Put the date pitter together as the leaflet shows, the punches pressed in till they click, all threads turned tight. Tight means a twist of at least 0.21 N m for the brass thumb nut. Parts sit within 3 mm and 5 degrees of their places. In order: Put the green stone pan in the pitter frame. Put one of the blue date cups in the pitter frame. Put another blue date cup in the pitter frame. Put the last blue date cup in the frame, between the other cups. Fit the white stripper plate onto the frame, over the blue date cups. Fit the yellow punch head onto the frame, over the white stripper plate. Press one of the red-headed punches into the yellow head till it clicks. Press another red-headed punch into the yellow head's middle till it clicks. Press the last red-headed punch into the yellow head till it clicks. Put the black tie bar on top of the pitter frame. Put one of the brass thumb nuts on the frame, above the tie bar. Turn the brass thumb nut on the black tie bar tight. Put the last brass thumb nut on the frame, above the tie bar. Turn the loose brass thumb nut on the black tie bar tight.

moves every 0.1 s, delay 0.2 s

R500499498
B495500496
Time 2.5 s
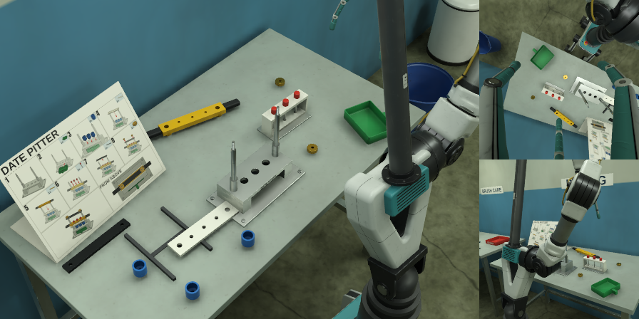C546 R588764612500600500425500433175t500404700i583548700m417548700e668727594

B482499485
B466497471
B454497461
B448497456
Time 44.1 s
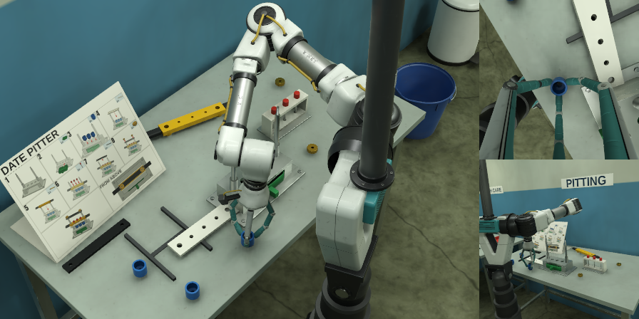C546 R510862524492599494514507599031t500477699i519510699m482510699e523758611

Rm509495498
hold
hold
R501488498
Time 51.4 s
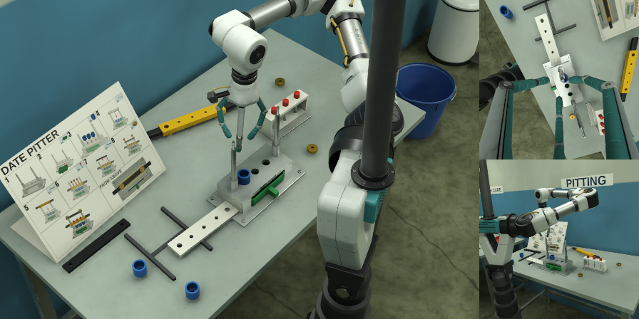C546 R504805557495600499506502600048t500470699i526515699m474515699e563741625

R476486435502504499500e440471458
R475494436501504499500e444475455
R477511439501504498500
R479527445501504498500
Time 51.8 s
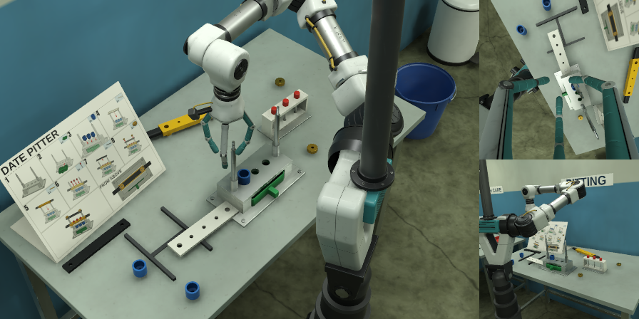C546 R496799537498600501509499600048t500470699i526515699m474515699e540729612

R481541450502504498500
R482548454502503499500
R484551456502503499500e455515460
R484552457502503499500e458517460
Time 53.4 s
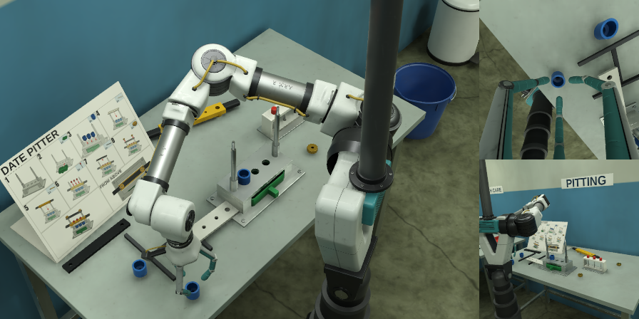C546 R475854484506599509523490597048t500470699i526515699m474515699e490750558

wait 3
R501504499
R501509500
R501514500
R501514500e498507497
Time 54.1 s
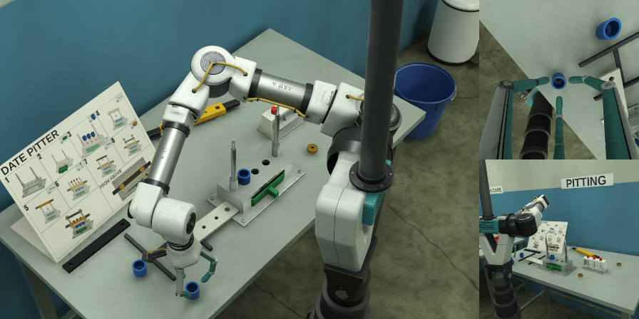C546 R475856484506599509523490597048t500470699i526515699m474515699e490750558

R501513499e498507497
R501511499e498506496
R500508498
R500504499
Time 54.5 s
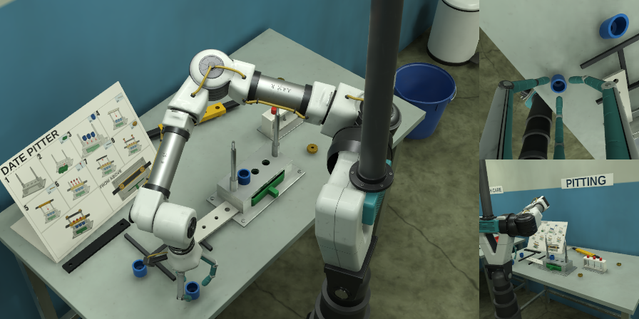C546 R475861484506599509523490597048t500470699i526515699m474515699e489753557

hold
hold
hold
hold
Rt500505500i496497500m504497500
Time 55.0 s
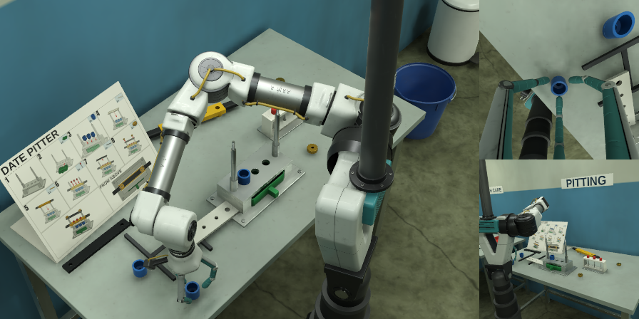C546 R475862484506599509523490597048t500470699i526515699m474515699e489753557

Rt500510500i491495500m509495500
Rt500504499i495497499m505497499
Rt500501500i499500500m501500500
Rt500502500i498499500m502499500
Rt500508499i492495498m508495498
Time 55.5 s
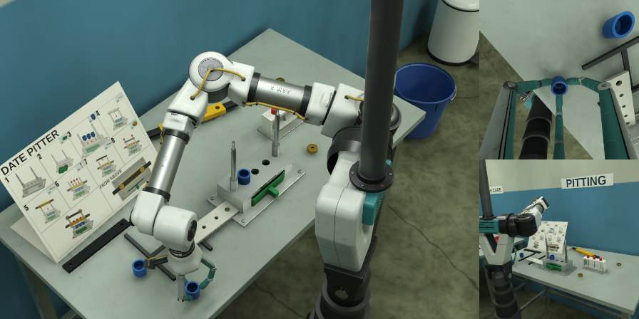C546 R475862484506599509523490597034t500476699i520512699m480512699e489753557

Rt500509498i489493497m511493497
Ri490494497
hold
hold
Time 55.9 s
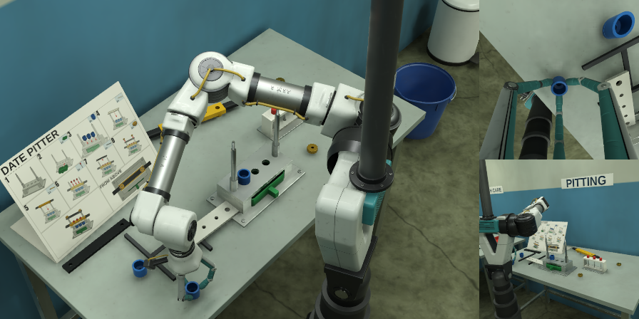C546 R475862484506599509523490597030t500478699i519511699m481511699e489753557

Re499509503
Re499522509
Re499535513
R500499499e500543514
Re501545512
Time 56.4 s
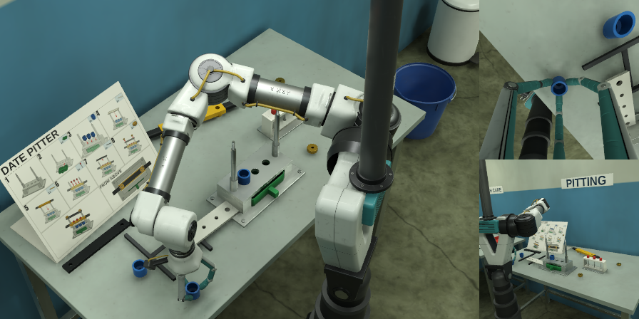C546 R475862484506599509523490597030t500479699i519511699m481511699e489756558

Re503548511
R502494501e504537511
R505485504e504518511
R513475512
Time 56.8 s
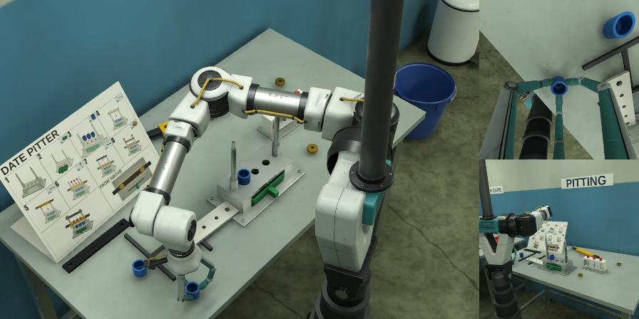C546 R475862484506599509523490597030t500479699i519511699m481511699e489770562

R523468523501501500500
R534466534501502500500
R540468542501503500500
R544471545500503500500
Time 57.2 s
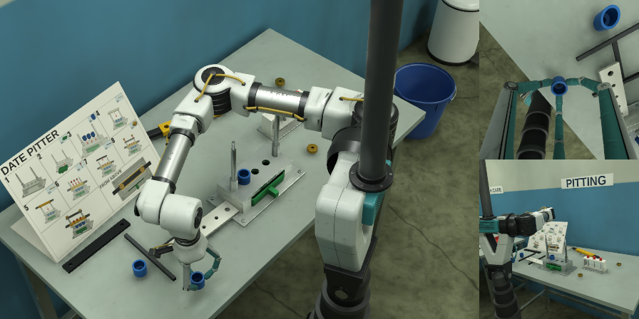C546 R480855489506599509523490597030t500479699i519511699m481511699e491772568

R545474547500503499500
R547476548
R547476548501502499500
R546476547501502499500m510496497
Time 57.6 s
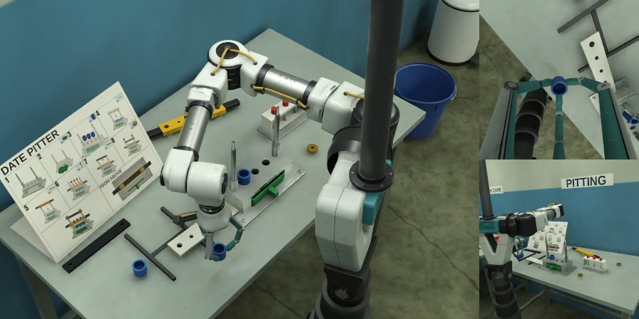C546 R494845504505600508527491596030t500479699i519511699m481511699e499766584

R546476547501503499500
R546476547
R546476547500502499500e559487549
R546476547501502499500
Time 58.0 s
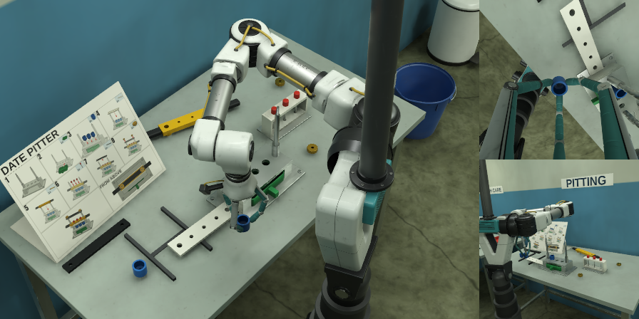C546 R510837523506599508529490595030t500479699i519511699m482512699e515762604

R546476547501503499500
R539480540
R527486528
R515491516m509494497
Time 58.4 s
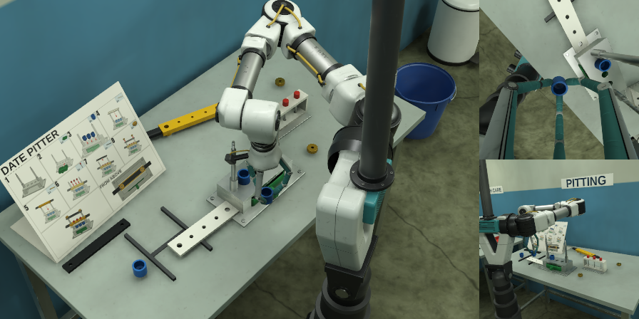C546 R523830537506599508531490594030t500479699i519511699m482512699e531758616

R507494509
R505496507500501500500
R505496507500501500500
R506496507
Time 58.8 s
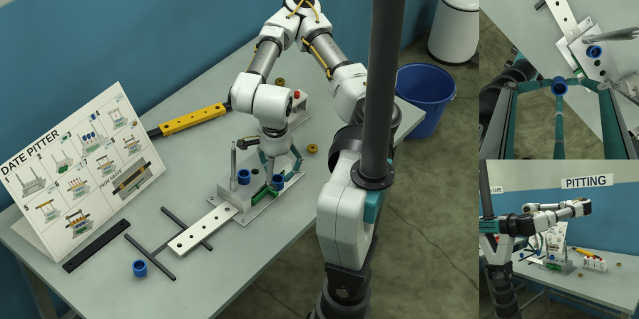C546 R529827543507599508532490594030t500479699i519511699m482511699e543758622

R505496507
R505496508501501500500
R505496508
R505495506501500499500e510523506
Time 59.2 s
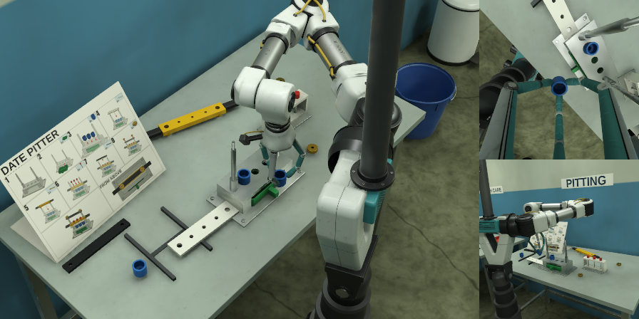C546 R530826546507599508533490594030t500479699i519511699m482511699e549758625

R505495505e500552503
R505495506e494577500
R505495517500502500500e515569503
R507492536e558529514
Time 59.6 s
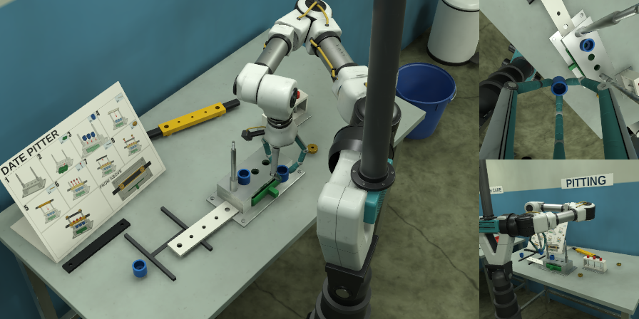C546 R532825549507599509533489594030t500479699i519511699m481511699e551764626

R503491552501503501500e590490520
R494492562e597473517
R483501562501502501500
R475514558500502500500
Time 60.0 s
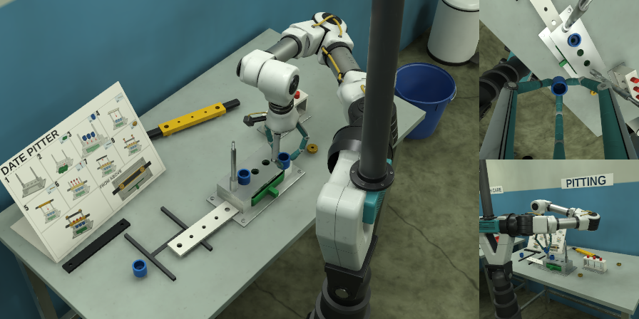C546 R533823561507599508535490593030t500479699i519511699m481511699e563778629

R476529549500502500500
R481544536
R488551523
R494548511
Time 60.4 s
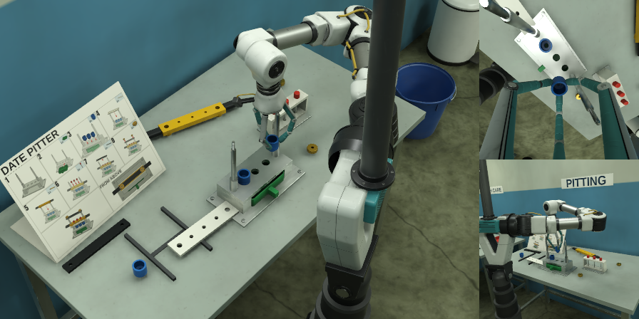C546 R525830581508599507537490592030t500479699i519511699m481511699e586775631

R498536504
R500520500
hold
R500501498
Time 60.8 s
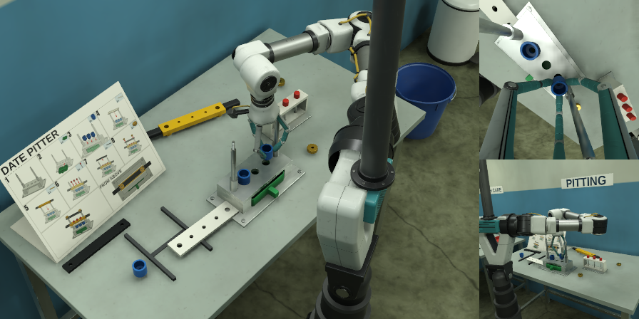C546 R523843584508599508537490592030t500479699i519511699m481511699e589778630

hold
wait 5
R500503498500500501500
R500508498
R500512498
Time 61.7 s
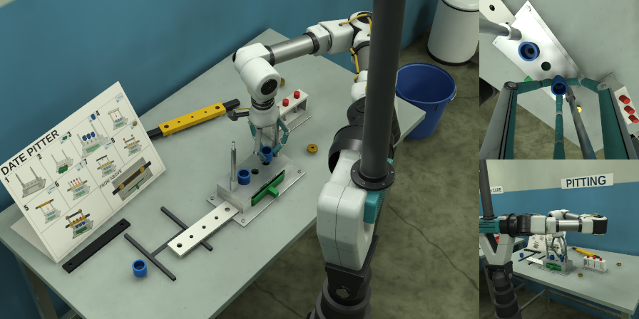C546 R523845584507599508537490592030t500479699i519511699m481511699e589778630

R500512498500500501500
R500509499
hold
hold
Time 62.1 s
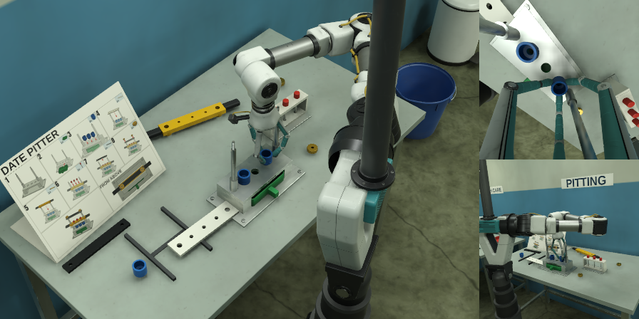C546 R523848584506600508537490592030t500479699i519511699m481511699e590779630

hold
hold
Rt500504499i495498499m505497499
Rt500501500i500500501m500500501
Rt500499500i501500500m499500500
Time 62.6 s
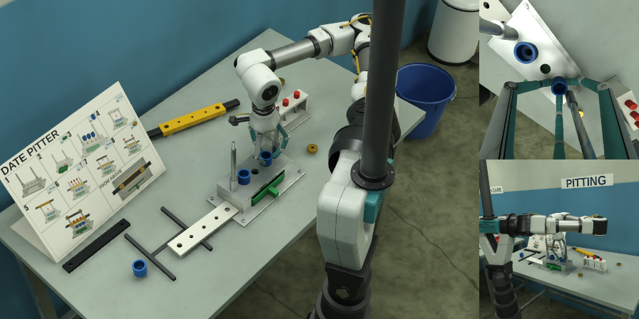C546 R523850584506600508538491592030t500479699i519511699m481511699e590779630

Rt500498500i501500500m499501500
Rt500497500i502501499m498501499
hold
Rt500498500
Ri501501500m499501500
Rt500499500m499501500
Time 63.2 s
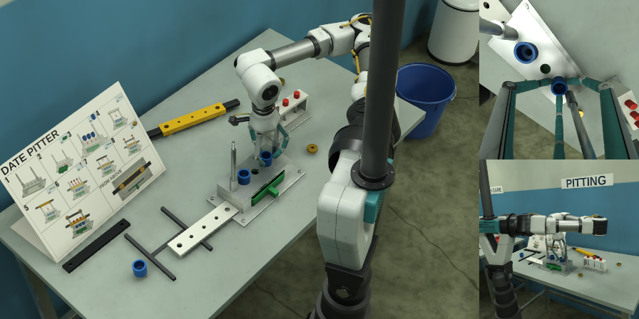C546 R523850584506600508538491592037t500475699i522513699m479513699e590779630

Rt500499500i501501500
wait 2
Rm499500500
hold
R500497498t500496500i503501500m496501500
R500487498
R501475497
R503459493
R507448487e495485501
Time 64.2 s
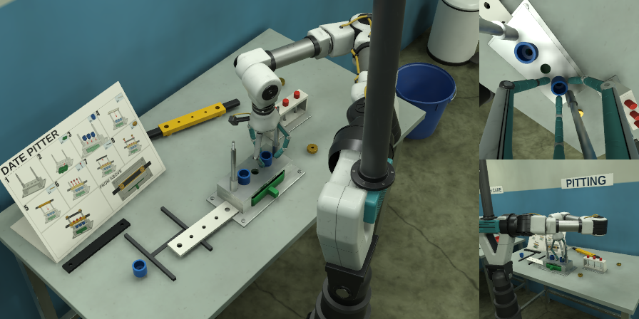C546 R523849584506600508538491592046t500470699i525514699m474514699e590779630

R513445475
R520452462500500500500
R525467450499499500500
R525482441
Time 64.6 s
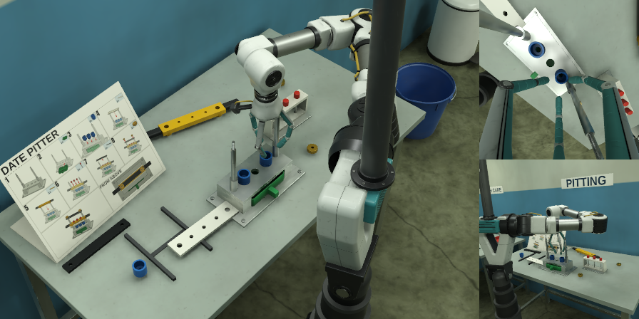C546 R525834581505600508538491592047t500469699i526515699m474515699e588775631

R514495436499499500500
R498503435499499500500e421500491
R478508439498499500500e418491485
R463510446498499501500e424491481
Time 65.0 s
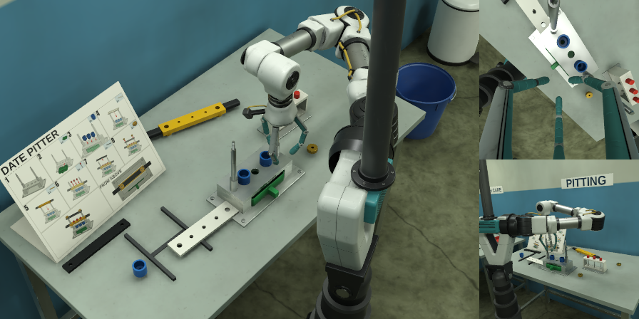C546 R532826564504600507537492593048t500469699i526515699m473515699e574774631

R451511455498499501500e434497478
R445512461498499501500e443497476
R441512465498499501500e450493475
R440512466e454495474
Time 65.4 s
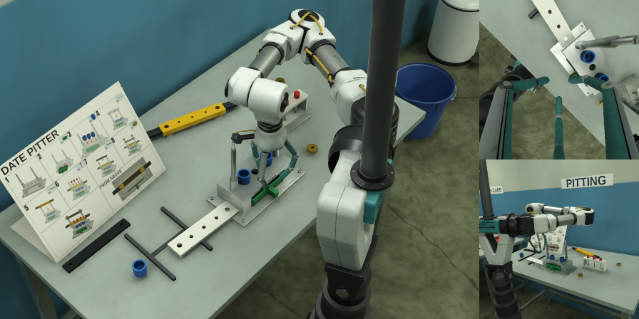C546 R522829545504600506536493593048t500469699i526515699m473515699e545772624

R439512466499499502500e455500471
R439512466499499502500e458505471
R439513466498499502500
R439513466498499502500
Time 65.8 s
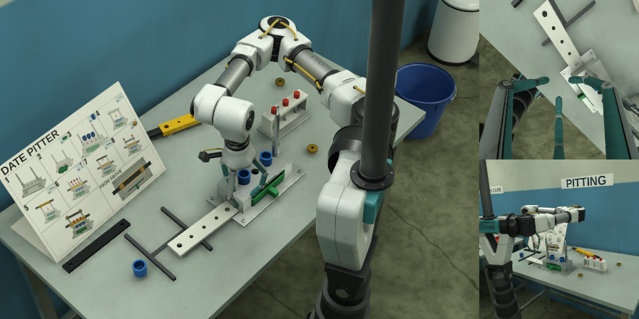C546 R503833534504600504535495594048t500469699i526515699m473515699e527771614

R440513466
R439512466499498502500
R440512466499498502500
R439512467
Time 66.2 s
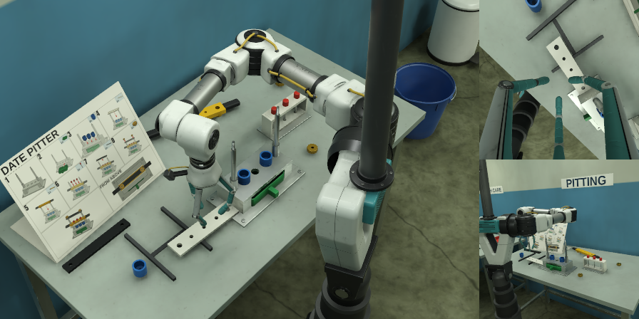C546 R482838523503600503534497594048t500469699i526515699m473515699e513773603

R440513467499499502500
R440514467498499502500
R442518468
R447522470499499502500
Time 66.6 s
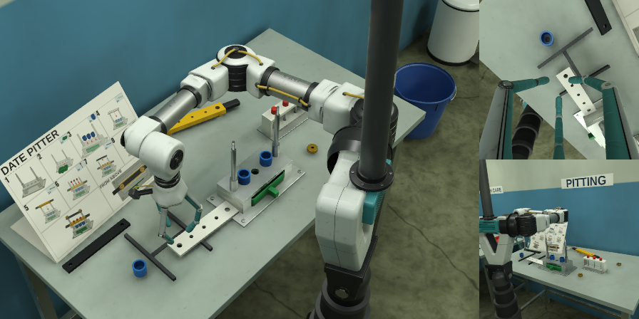C546 R462842512502600502532498595048t500469699i526515699m473515699e502775589

R459526477
R473526484
R487519492
R495510496
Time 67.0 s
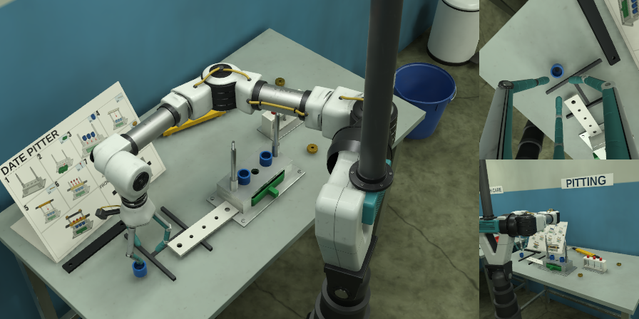C546 R444849502502600500531499595048t500469699i526515699m473515699e494778575

hold
hold
hold
hold
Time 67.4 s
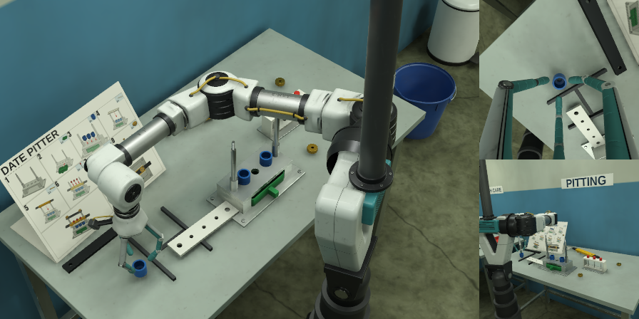C546 R441854500501600500531500595048t500469699i526515699m473515699e493781572

hold
R501504499
R501510500500500501500
R502514500
R501515500
R501513499
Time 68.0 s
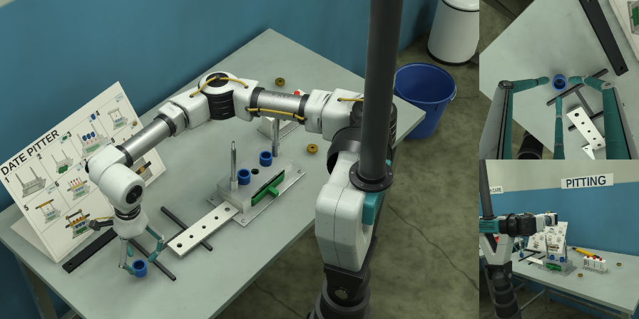C546 R441857500500600500531500595048t500469699i526515699m473515699e493782572

R501512499
hold
hold
R500500499
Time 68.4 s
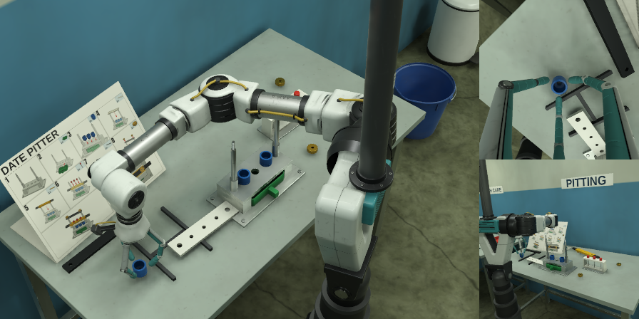C546 R441861501500600500531500595048t500469699i526515699m473515699e494784572

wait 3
Rt500505500i496498500m504498500
Rt500511500i491495500m509495500
Rt500503500i496498500m504498500
Rt500507498i491495498m509495498
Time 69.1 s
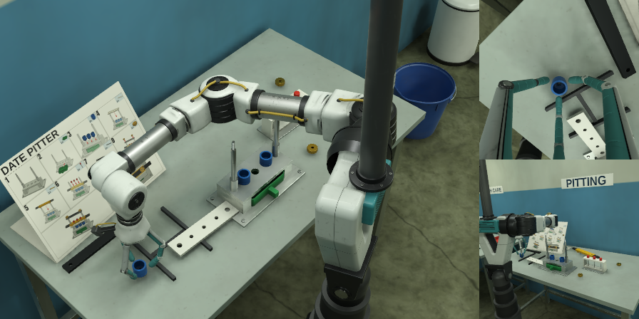C546 R441862501500600500531500595046t500471699i525514699m474514699e494784572

Rt500503499i498499499m502499499
Rt500507499i493496498m507496498
Rt500508498i490494497m510495497
Rt500507498
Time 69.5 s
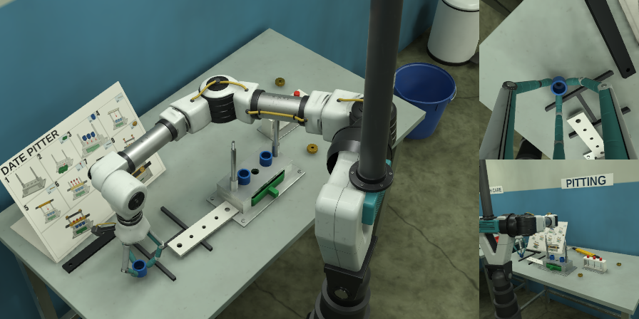C546 R441862501500600500531500595032t500478699i519511699m480511699e494784572

hold
hold
R502489501
R505480506
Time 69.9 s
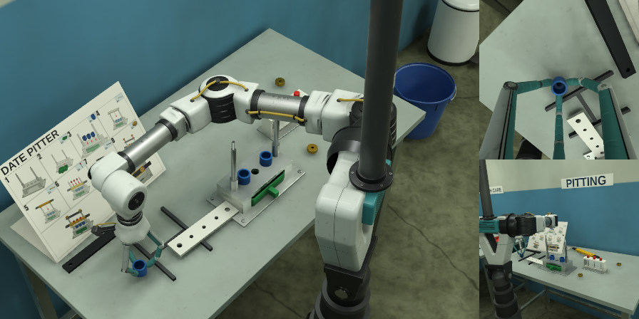C546 R441862501500600500531500595031t500479699i519511699m480511699e494784572

R512473520500499500500
R520474535
R527479549
R531484556500499499500
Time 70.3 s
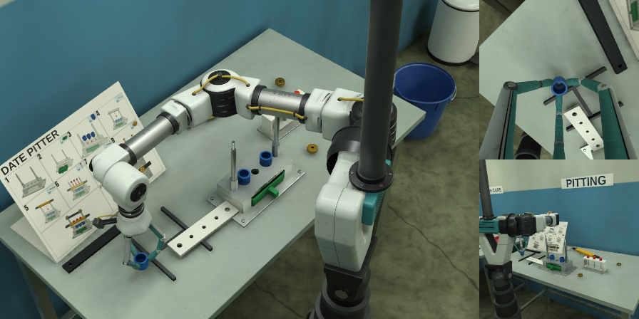C546 R443856504499600500531500595031t500479699i519511699m480511699e495782575

R533487558500498499500
R533489558
R532489558
R533490558500499499500
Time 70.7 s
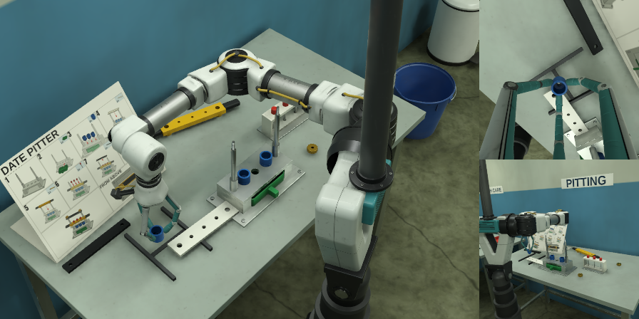C546 R452851523499600500529500596031t500479699i519511699m480511699e504779592

R533490559500499499500
R533489559500498499500
R532489559
R532489558501498500500
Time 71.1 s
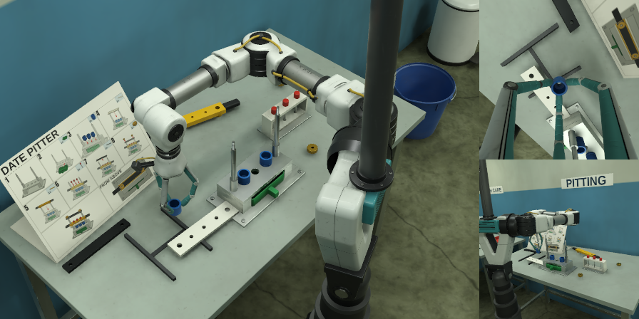C546 R463848542500600499528501596031t500479699i519511699m480511699e519777608

R532489558
R533489558e560491529
R533489559500499499500e561491525
R533489559
